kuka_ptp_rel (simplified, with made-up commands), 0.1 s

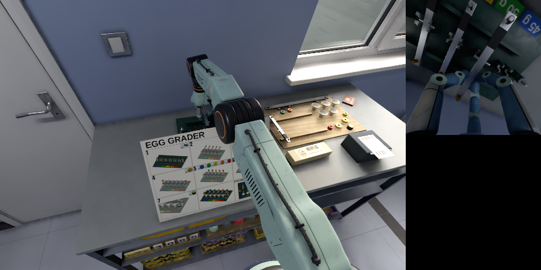R joints -3 69 28 -5 80 -82, 697 12 87, -3 -8 -100, 7 99 -8, 8, tips 0 -17 147, 7 7 144, -6 7 143. Torso joints 313. Base. Head -15 48. Camera 46 190 704, 65 -17 -74, -26 -97 0

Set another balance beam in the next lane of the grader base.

PTP_REL {A1 -0.03, A2 0.78, A3 -0.80, A4 -0.02, A5 0.19, A6 0.10}
GRIP(0.0)
